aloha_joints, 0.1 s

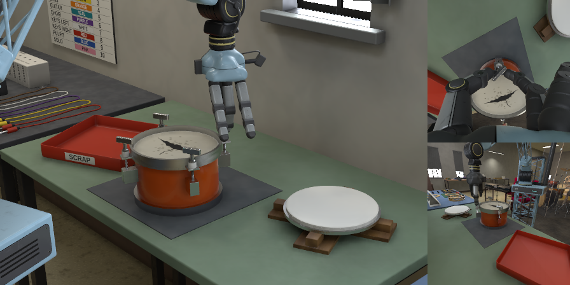R joints -6 40 -18 89 14 54 120, 794 -75 976, 0 0 -100, -72 -70 0, 20, tips 0 -23 176, 30 123 159, 0 21 178, -30 123 159. Torso joints 495. Camera -557 -877 1555, 79 49 -37, 52 -86 -3
[-0.111, 0.694, -0.314, 1.550, 0.243, 0.936, 2.089, 0.13, 0.000, -0.023, 0.176, 0.030, 0.123, 0.159, 0.000, 0.021, 0.178, -0.030, 0.123, 0.159, 0.495]

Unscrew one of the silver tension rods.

[-0.041, 0.683, -0.209, 1.551, 0.161, 0.924, 1.704, 0.14, 0.000, -0.023, 0.176, 0.030, 0.125, 0.157, 0.000, 0.021, 0.178, -0.030, 0.125, 0.157, 0.495]
